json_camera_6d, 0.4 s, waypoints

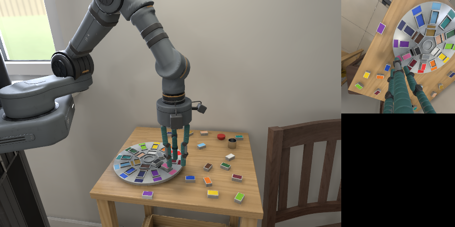R 17 146 748, 4 92 40, -90 -14 41, 33. Base. Camera 500, -4 -91 -41
{"arm": {"position": [0.017, 0.146, 0.748], "rotation": [-0.432, 0.375, -0.820, -0.901, -0.141, 0.410], "gripper": 0.033}, "base": [0.000, 0.000, 0.000]}

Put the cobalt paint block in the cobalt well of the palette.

{"arm": {"position": [0.056, 0.167, 0.731], "rotation": [-0.122, 0.405, -0.906, -0.992, -0.017, 0.126], "gripper": 0.033}, "base": [0.000, 0.000, 0.000]}
